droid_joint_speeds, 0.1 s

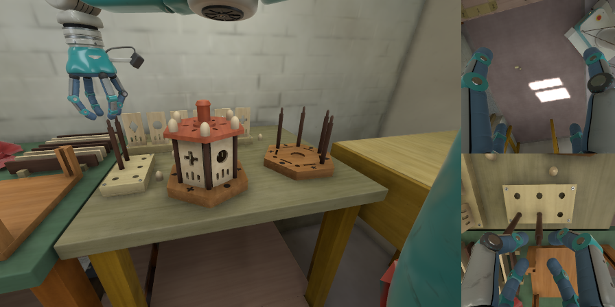R joints 91 23 -69 35 87 -91 -72, 632 -168 173, 3 1 -100, -20 98 0, 36, tips 0 -25 123, 25 0 123, 0 25 123, -26 0 123. L joints 82 87 -54 97 106 -109 122, 421 419 339, 0 1 -100, 0 -100 -1, 126, tips 0 73 123, 73 0 123, 0 -73 123, -73 0 123. Torso joints 428. Base. Head -45 24. Camera 142 -75 257, 64 -65 -42, -71 -70 -1

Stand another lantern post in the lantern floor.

[-0.07, -0.01, 0.00, 0.00, -0.03, 0.06, -0.01, 0.72, 0.000, 0.018, -0.002, -0.021, 0.000, 0.000, 0.000, -0.026, 0.000, 0.024, 0.000, 0.000, 0.01, -0.01, 0.00, 0.00, 0.00, -0.01, 0.01, 0.00, 0.000, 0.000, 0.000, 0.000, 0.000, 0.000, 0.000, 0.000, 0.000, 0.000, 0.000, 0.000, 0.000, 0.000, 0.000, 0.00, 0.00, 0.00]
